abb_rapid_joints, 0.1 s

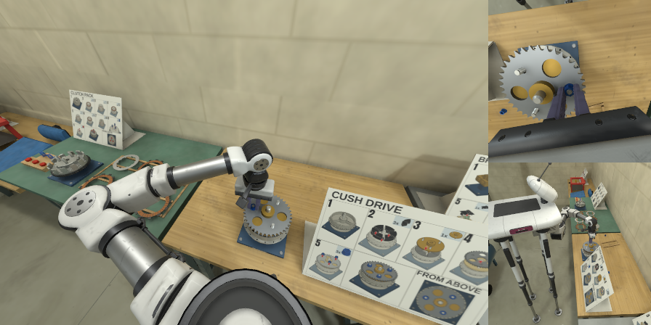R joints -64 90 80 138 82 97 117, 561 -26 986, 1 0 -100, 19 98 0, 16. Torso joints 672. Base. Camera 253 1 1470, 73 1 -68, 1 -100 0
MoveAbsJ [-64.0,90.5,79.5,137.6,82.2,96.6,117.1], vmax, fine, tool0;
g_MoveTo 16.0;
Set_torso [672.4];
Set_base [0.0,0.0,0.0];

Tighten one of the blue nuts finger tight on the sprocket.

MoveAbsJ [-63.4,89.4,79.3,137.3,82.4,97.9,138.8], vmax, fine, tool0;
g_MoveTo 31.0;
Set_base [-0.1,0.0,0.0];
